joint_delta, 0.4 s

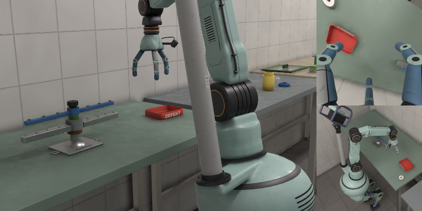R joints 17 -3 103 3 69 -102, 377 -107 207, 1 -1 -100, 10 99 -1, 128, tips 0 -72 147, 63 36 147, -63 36 147. Torso joints 190. Base. Camera -616 960 415, 65 -72 -22, -74 -67 -2

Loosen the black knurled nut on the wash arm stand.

R358488498474512806476t500508500i487493500m513493500 B500500500
